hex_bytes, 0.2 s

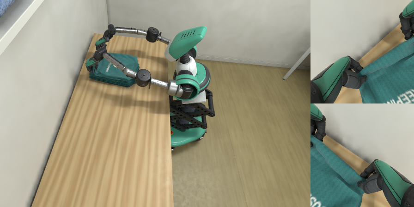R -327 1043 1304, 8 99 -8, -100 8 1, 3, tips 15 35 125, 19 52 126, 4 52 124, -12 47 122, -28 49 109. L -348 1043 1106, 11 99 7, 97 -9 -20, 2, tips 19 -41 123, 20 -59 126, 4 -57 124, -12 -53 121, -28 -55 109. Base. Camera 1134, 9 79 61, 99 -11 0

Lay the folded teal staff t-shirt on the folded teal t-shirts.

80582E7F37C48147F9FFF7E36CE87F80A91D8597FE8818267F289B8197FE8778047FC7E37F68537F0807FFF7DC94E8808067338417FA7988277FF7938038007A5800800800800
